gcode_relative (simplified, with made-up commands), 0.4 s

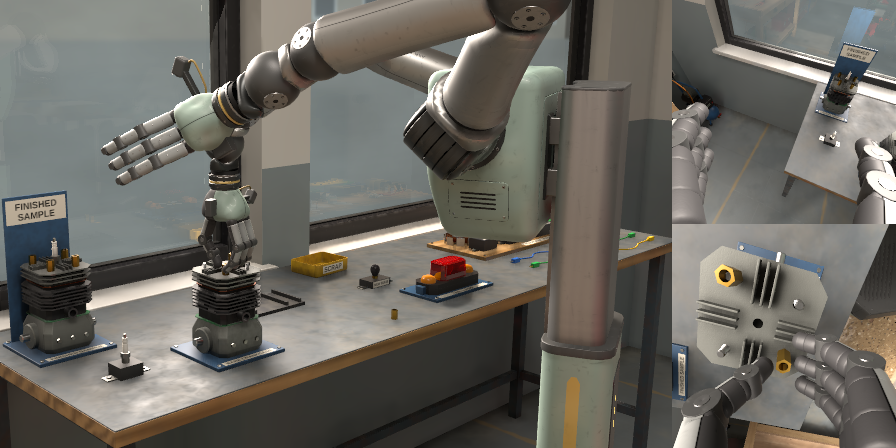R 572 18 202, 0 -1 -100, -100 9 0, 19, tips 0 -19 145, 23 17 146, 0 17 146, -23 17 146. L 470 420 469, 86 -7 -50, -8 -100 0, 126, tips 0 76 145, 23 -74 147, 0 -74 147, -23 -74 147. Base. Camera -253 1536 661, 36 -91 -22, -93 -37 1

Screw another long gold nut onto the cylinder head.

T1 G91 G1 X0.1 Y-0.3 Z0.0 A0.3 B0.1 C48.3 S18.0
